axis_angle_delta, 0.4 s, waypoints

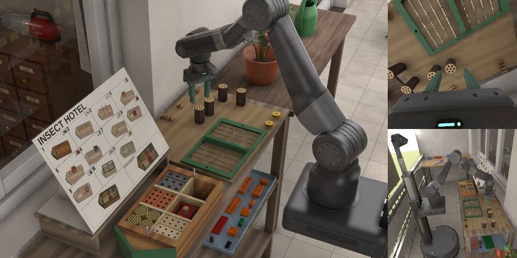R 600 -221 965, 0 0 -100, 47 88 0, 54. Base. Camera -94 1282 1995, 35 -74 -58, -90 -43 0

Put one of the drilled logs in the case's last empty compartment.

position: 0.4 -1.1 -1.7; rotation: -0.45 -0.17 -0.88 0.6
base: 0.0 0.0 0.0
